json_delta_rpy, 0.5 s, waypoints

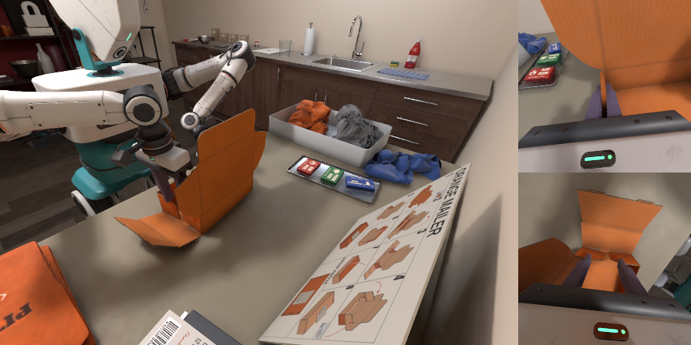R 476 -95 83, 0 10 -99, -100 -7 -1, 64. L 510 136 39, 85 5 -52, 6 -100 0, 9. Base. Camera 904 -348 495, -48 67 -57, 81 59 2

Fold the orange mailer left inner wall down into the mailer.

{"right": {"position": {"x": 0.3, "y": -0.9, "z": -8.4}, "rotation": {"roll": 0.0, "pitch": 0.6, "yaw": 0.1}}, "left": {"position": {"x": 0.4, "y": 7.1, "z": -2.9}, "rotation": {"roll": 0.2, "pitch": 0.7, "yaw": 0.3}, "grip": 0.00}, "base": {"forward": 0.0, "left": -0.1, "turn_left": 0.0}}
